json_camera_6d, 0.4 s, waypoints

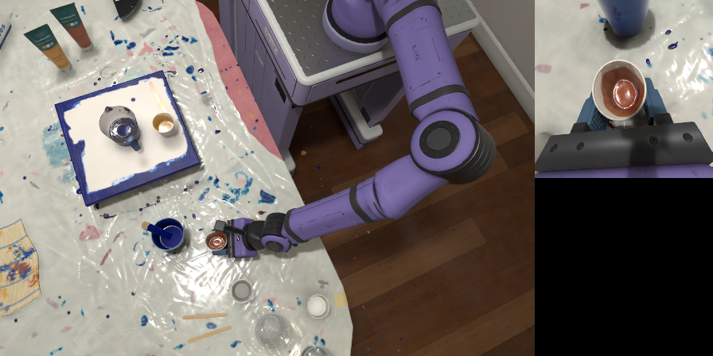R -126 170 950, -81 22 55, -6 -96 29, 45. Camera 991, 7 -29 -95
{"arm": {"position": [-0.126, 0.170, 0.950], "rotation": [-0.587, -0.198, -0.785, -0.062, -0.956, 0.288], "gripper": 0.045}}

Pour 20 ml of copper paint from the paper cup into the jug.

{"arm": {"position": [-0.126, 0.170, 0.950], "rotation": [-0.588, -0.197, -0.784, -0.064, -0.956, 0.288], "gripper": 0.074}}
